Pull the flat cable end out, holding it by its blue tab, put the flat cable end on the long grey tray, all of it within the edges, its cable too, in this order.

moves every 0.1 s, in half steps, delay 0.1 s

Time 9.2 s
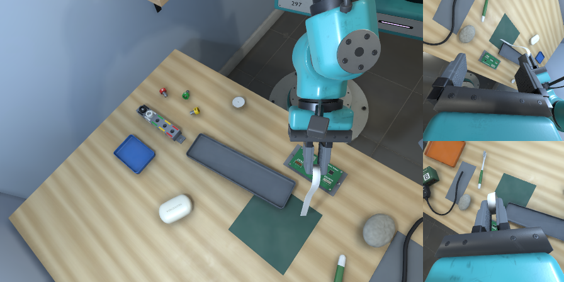C564 R527615287495565424400502508012 L572595281455583467411461523094

R478500505501464502500
R477500506500464503500
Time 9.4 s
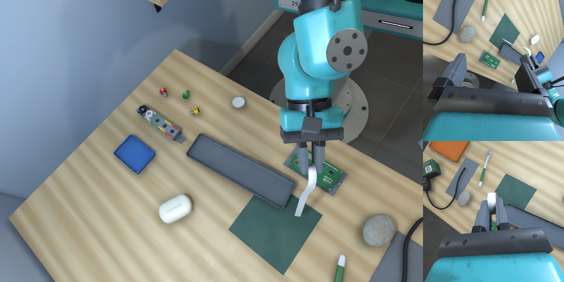C564 R525615288503565424400502497012 L572595281455583467411461523094

R476498509500464503500
R476500512500462503500
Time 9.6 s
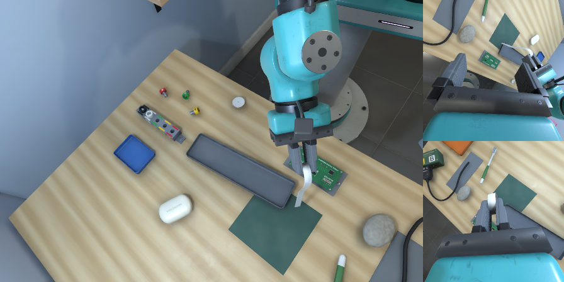C564 R523615289513565425401500483012 L572595281455583467411461523094

R476500515501464504500
R476500517503464503500
